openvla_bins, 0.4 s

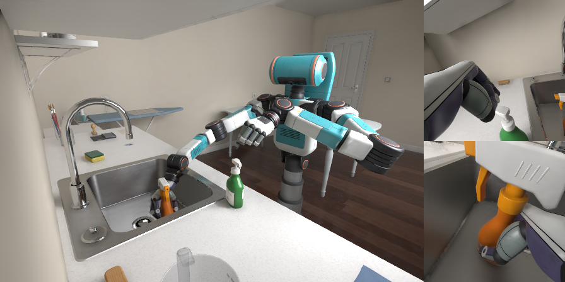R -177 293 866, 27 96 -11, -85 18 -50, 42, tips 19 15 123, 20 72 123, 3 73 123, -13 71 119, -27 73 108. L 83 19 713, -59 81 6, 38 21 90, 0, tips 22 -45 80, 18 -50 119, 6 -36 87, -9 -31 78, -20 -32 71. Camera 1355, 0 -95 -30

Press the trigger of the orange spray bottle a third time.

128 128 128 128 128 128 125 128 115 129 128 135 129 128 133 129 128 131 128 128 129 128 128 128 128 128 128 128 0 128 128 128 128 128 128 128 128 128 128 128 128 128 128 128
